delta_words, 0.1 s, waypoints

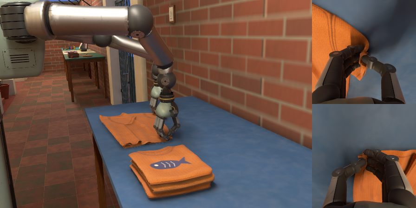R 31 428 1188, -1 100 0, -92 -1 -38, 0, tips 0 -4 138, 23 10 143, 0 14 145, -23 10 143. L 6 428 1546, 0 100 0, 93 0 37, 0, tips 0 4 138, 23 -10 143, 0 -14 144, -23 -10 143. Base. Camera 445, -1 24 97, 100 4 0

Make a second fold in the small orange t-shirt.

R left 2 near 2 tipaway 0 open 6t500493505i500504502m500500501r500504502 L left 2 down 2 near 2 tipaway 0 open 16t500515507i500492503m500496502r500493503 B500500500
